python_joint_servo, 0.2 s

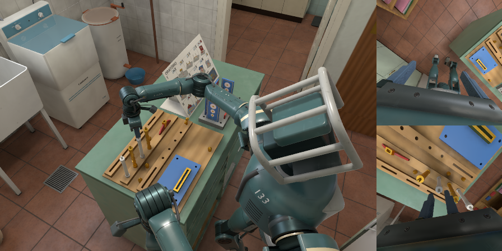R joints 85 57 -76 80 -94 98 9, 518 -378 213, 0 0 -100, -25 97 0, 26. L joints 132 38 -102 103 -55 97 -116, 391 145 400, 0 0 -100, 0 -100 0, 110. Torso joints 437. Base. Camera 331 391 1108, -3 -66 -75, -100 5 -1
right.servo_j([1.476, 0.987, -1.334, 1.402, -1.646, 1.716, 0.155])
right.gripper.move(0.026)
left.servo_j([2.307, 0.657, -1.788, 1.792, -0.958, 1.688, -2.032])
left.gripper.move(0.110)
torso.move(0.437)
base.move(0.000, 0.000, 0.000)

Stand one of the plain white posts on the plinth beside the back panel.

right.servo_j([1.470, 0.989, -1.335, 1.401, -1.648, 1.710, 0.151])
